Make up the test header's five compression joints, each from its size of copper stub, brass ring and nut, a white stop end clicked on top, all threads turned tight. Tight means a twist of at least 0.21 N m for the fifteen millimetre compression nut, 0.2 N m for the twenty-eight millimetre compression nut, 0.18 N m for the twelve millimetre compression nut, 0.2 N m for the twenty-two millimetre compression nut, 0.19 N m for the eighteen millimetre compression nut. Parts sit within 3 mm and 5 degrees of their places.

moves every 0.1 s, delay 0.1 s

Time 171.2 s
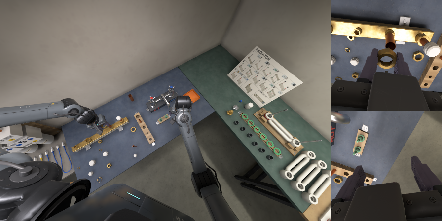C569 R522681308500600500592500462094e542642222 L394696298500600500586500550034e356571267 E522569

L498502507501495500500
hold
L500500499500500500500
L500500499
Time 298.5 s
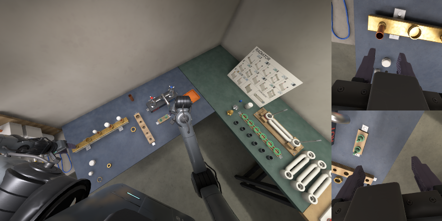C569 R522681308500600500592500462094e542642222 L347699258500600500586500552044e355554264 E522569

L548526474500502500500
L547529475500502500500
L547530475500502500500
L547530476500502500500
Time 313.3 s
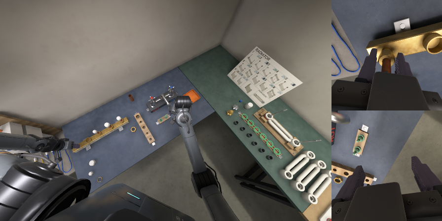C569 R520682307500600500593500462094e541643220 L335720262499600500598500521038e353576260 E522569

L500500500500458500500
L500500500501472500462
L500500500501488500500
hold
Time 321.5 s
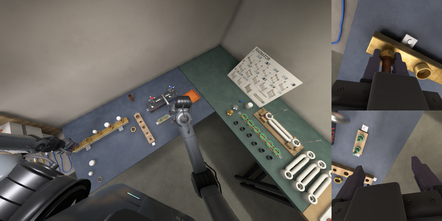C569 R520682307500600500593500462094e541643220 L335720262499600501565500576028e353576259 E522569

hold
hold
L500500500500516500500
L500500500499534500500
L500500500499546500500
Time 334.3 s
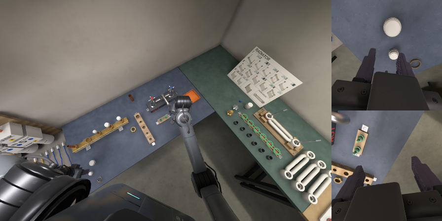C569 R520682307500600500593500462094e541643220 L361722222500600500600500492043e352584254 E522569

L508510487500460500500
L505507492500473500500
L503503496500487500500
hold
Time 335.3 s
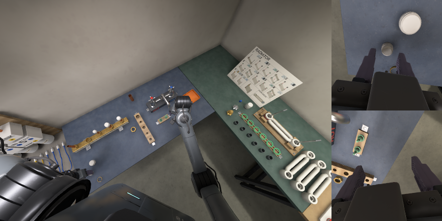C569 R520682307500600500593500462094e541643220 L365727216500600500585500553043e352590251 E522569

hold
hold
L501506500
L501512500500499500500
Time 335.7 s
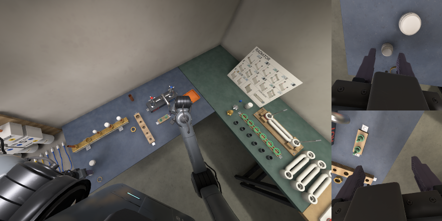C569 R520682307500600500593500462094e541643220 L365727217500600500585500553043e352590251 E522569

L501517500e505516499
L501519500e505516498
L501516501
L500510499
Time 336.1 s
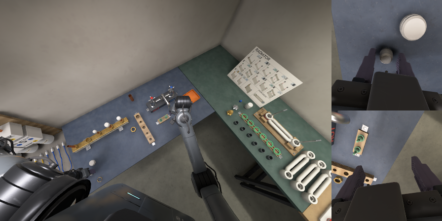C569 R522681308500600500592500462094e542642222 L366734219500600500585500553043e355596251 E522569

L499505500
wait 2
L500500500500500500460
L500500500500500500460
L500500500500500500460
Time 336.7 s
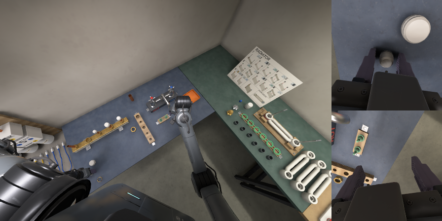C569 R522681308500600500592500462094e542642222 L366736219500600500585500553043e356598250 E522569

hold
L500499500500500500471
hold
L500500500
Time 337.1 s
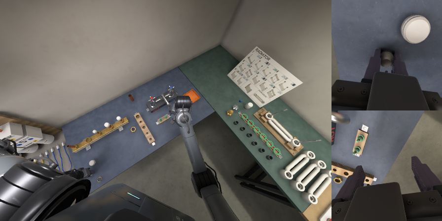C569 R522681308500600500592500462094e542642222 L366736219500600500585500553025e356598250 E522569

hold
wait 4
L499491501
L497481504
L489473515
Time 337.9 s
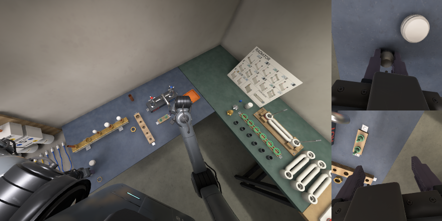C569 R522681308500600500592500462094e542642222 L366734219500600500585500553025e355596251 E522569

L482468527
L476464537
L472461542
L471460543
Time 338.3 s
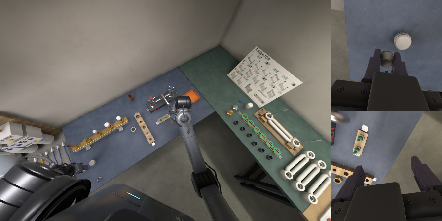C569 R522681308500600500592500462094e542642222 L359720230500600500585500553025e353581258 E522569

L471461543
L471461542
L472464543
L473477540
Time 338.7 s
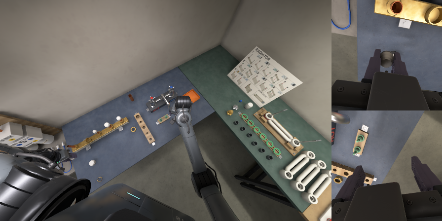C569 R522681308500600500592500462094e542642222 L346703248500600500585500553025e354559264 E522569

L477491535
L484500525
L490504515
L495504506
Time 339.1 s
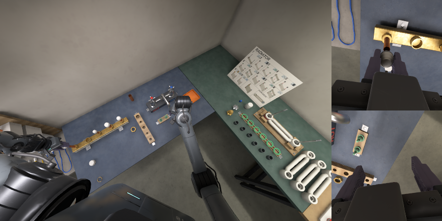C569 R522681308500600500592500462094e542642222 L336697264500600500585500553025e356553265 E522569

hold
L500500500
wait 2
L501501499
L502503497
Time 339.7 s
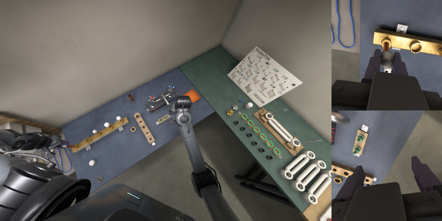C569 R522681308500600500592500462094e542642222 L335698265500600500585500553025e356555265 E522569

L502505496
L502505497
L501504498
L501504499
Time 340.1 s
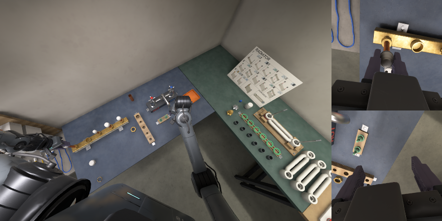C569 R522681308500600500592500462094e542642222 L336699264500600500585500553025e355556265 E522569

L500504500
L500504500
L500504500
L500505500
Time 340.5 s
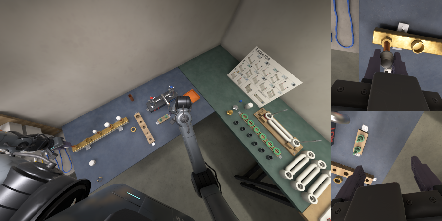C569 R522681308500600500592500462094e542642222 L336701264500600500585500553025e355558265 E522569

L500506500
L500506500
L500505500
L500504500
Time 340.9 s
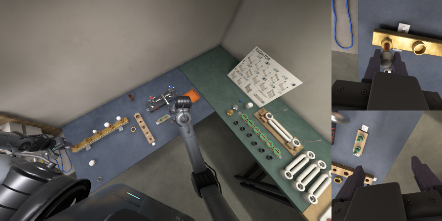C569 R522681308500600500592500462094e542642222 L336704264500600500585500553025e355560264 E522569

L500504500
L500504500
L500503500
L500500500
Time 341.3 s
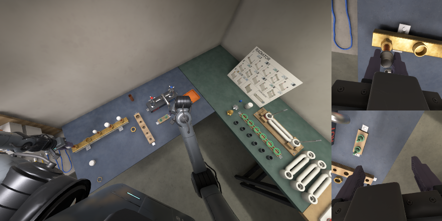C569 R522681308500600500592500462094e542642222 L336705264500600500585500553025e354562264 E522569

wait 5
L500500500500500500510
hold
hold
hold
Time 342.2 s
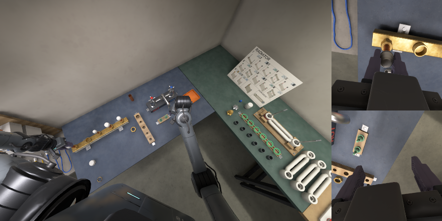C569 R522681308500600500592500462094e542642222 L336705264500600500585500553025e354561264 E522569

hold
hold
L500498500
L500491500
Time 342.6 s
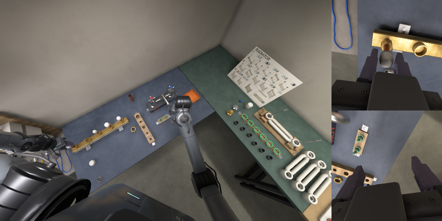C569 R522681308500600500592500462094e542642222 L336705264500600500585500553035e354561264 E522569

L500486499
L500486499
L500489500
L501494500
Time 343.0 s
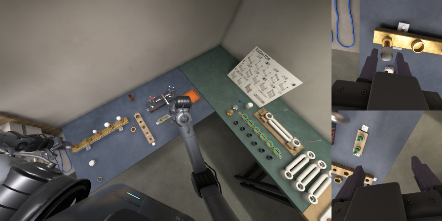C569 R522681308500600500592500462094e542642222 L336700264500600500585500553035e355557265 E522569

hold
hold
L500501500500500500465
hold
hold
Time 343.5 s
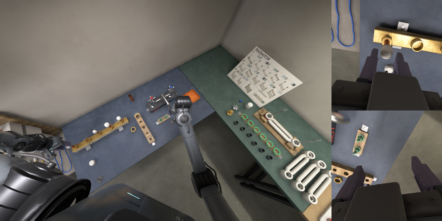C569 R522681308500600500592500462094e542642222 L336699263500600500585500553035e355555265 E522569

hold
hold
hold
hold
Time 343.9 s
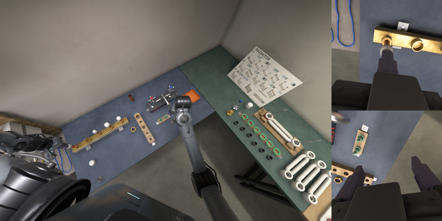C569 R522681308500600500592500462094e542642222 L336699264500600500585500553000e355556265 E522569

L500504500
L500507500
L501508500
L502512500
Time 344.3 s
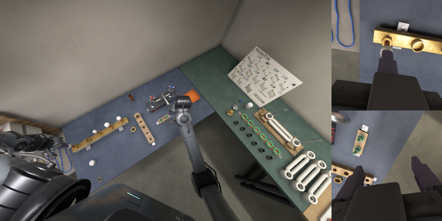C569 R522681308500600500592500462094e542642222 L336700264500600500585500553000e355556265 E522569

L503515499
L503518499
hold
hold
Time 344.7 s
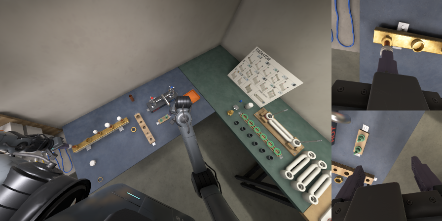C569 R520682307500600500593500462094e541643220 L335700262500600500585500553000e354557263 E522569

hold
L503509499
L504501500500500500540
L507492503500500500540
L510485510500500500540
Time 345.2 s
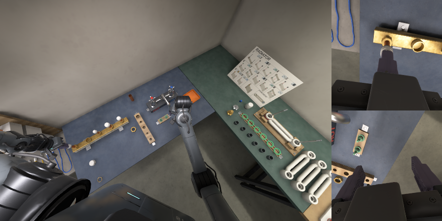C569 R522681308500600500592500462094e542643222 L337699264500600500585500553000e355556265 E522569

L518487523500500500540
L529496535500500500540
L537501543500500500530
L540502547
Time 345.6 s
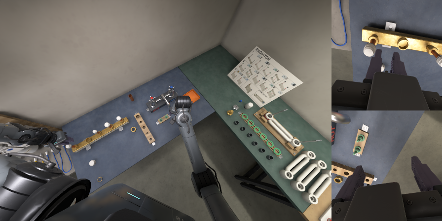C569 R522681308500600500592500462094e542642222 L345695273500600500585500553029e357551266 E522569

L540503548
L541505548
L541507548
L540508547
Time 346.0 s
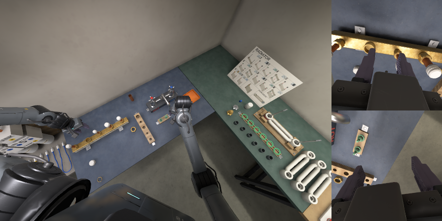C569 R522681308500600500592500462094e542642222 L363697294500600500585500553045e356557266 E522569

L540509547
L540510547
L540510547
L540510547
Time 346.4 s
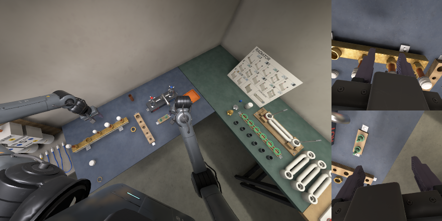C569 R522681308500600500592500462094e542642222 L381700315500600500585500553045e357578268 E522569

L540510548
L540510547
L540510547
L540510547
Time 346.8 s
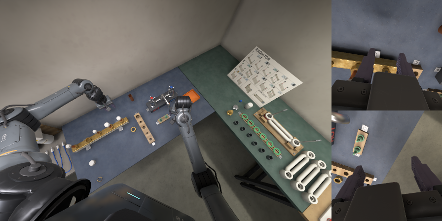C569 R522681308500600500592500462094e542642222 L398705336501600500585500553045e370601277 E522569

L540510547
L538510545
L533508540
L526507532
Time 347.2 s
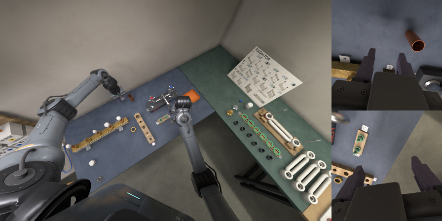C569 R522681308500600500592500462094e542642222 L416709356501600499585500553045e395611293 E522569

L516505522
L509503513
L503502506
hold
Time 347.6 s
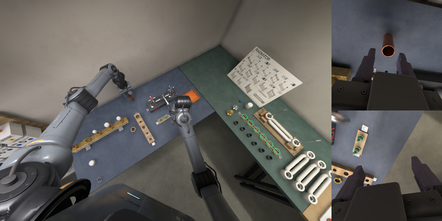C569 R522681308500600500592500462094e542642222 L425711366500600500585500553045e413609302 E522569

hold
hold
hold
L500506500
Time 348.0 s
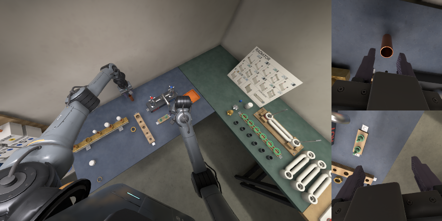C569 R522681308500600500592500462094e542642222 L425711367500600500585500553045e415609302 E522569

L500513501
L501515502
L501513503501500500500
L500514502
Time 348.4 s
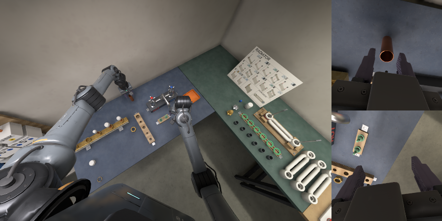C569 R522681308500600500592500462094e542642222 L425716367500600500585500553045e423608304 E522569

Re500500500 L500516498e501506497
L501513497e493508492
L500510496e491508491
Le495507495
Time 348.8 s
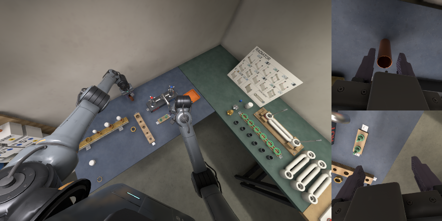C569 R522681308500600500592500462094e542642222 L426720368500600501585499553045e425610303 E522569

L499499502500500500500
L499499502500500500460
L500500500500500500460
L500500500500500500460
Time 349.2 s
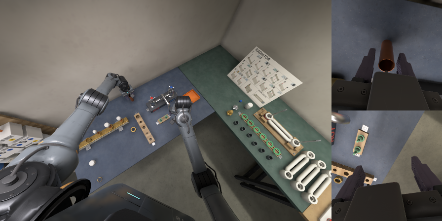C569 R520682307500600500593500462094e541643220 L424723365500600500585500553045e423612300 E522569

hold
hold
hold
hold
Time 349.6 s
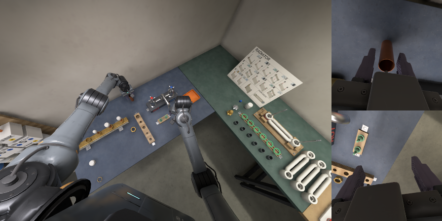C569 R520682307500600500593500462094e541643220 L424723365500600500585500553044e423612300 E522569

L500500500500500500471
hold
hold
L500492500e486507493
L498483497e470513486
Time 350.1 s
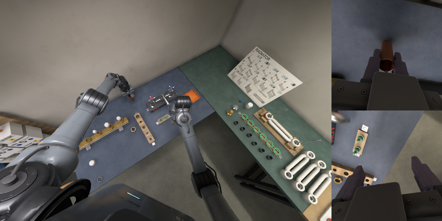C569 R520682307500600500593500462094e541643220 L424723365500600500585500553027e423612300 E522569

L490480488
L484482479
L479481471
L473476464
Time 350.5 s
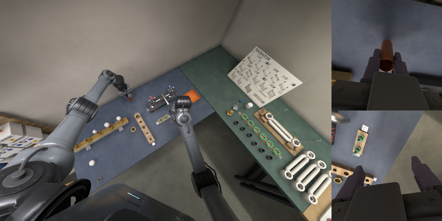C569 R522681308500600500592500462094e542642222 L421715362500600501585500553027e408618294 E522569

L467472458e443498464
L464471456e440482467
L464471455e438463471
L464471454e439447474
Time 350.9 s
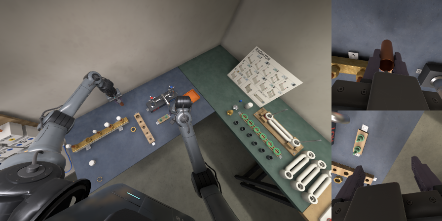C569 R522681308500600500592500462094e542642222 L408703345500600501585500553027e383616279 E522569

L466472455e449443476
L471476461
L474478467
L476480471
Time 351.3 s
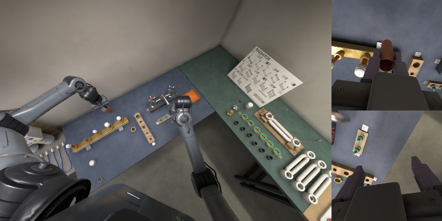C569 R522681308500600500592500462094e542642222 L394691326499600500585500553027e361593268 E522569

L480481474e497414513
L482483475e507420515
L480483474e512434510
L472482465
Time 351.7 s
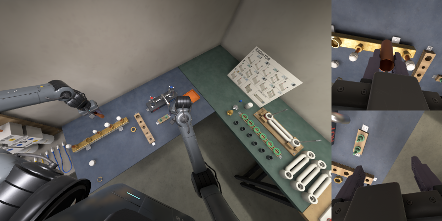C569 R520682307500600500593500462094e541643220 L383684312500600500585500553027e357560269 E522569

L465484456
L462495452
L463510451
L467527456
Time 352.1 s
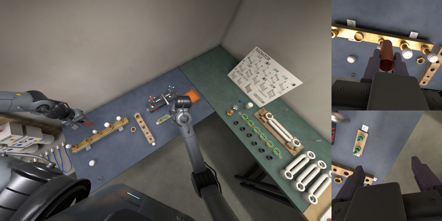C569 R522681308500600500592500462094e542642222 L370678296500600500585500553027e362538269 E522569

L472540464
L480542473
L486538480
L490528488
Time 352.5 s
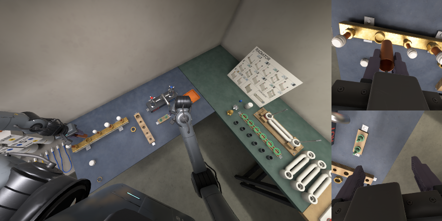C569 R522681308500600500592500462094e542642222 L358693280501600500585500553027e358548268 E522569

L494517493
L497507497
hold
L500500500
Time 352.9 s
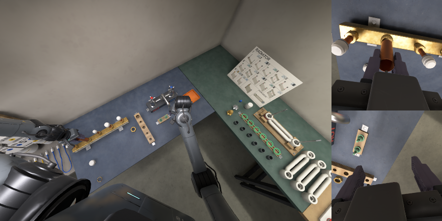C569 R522681308500600500592500462094e542642222 L355702276500600500585500553027e356557267 E522569

hold
hold
L500502500
L500504501
L500504501
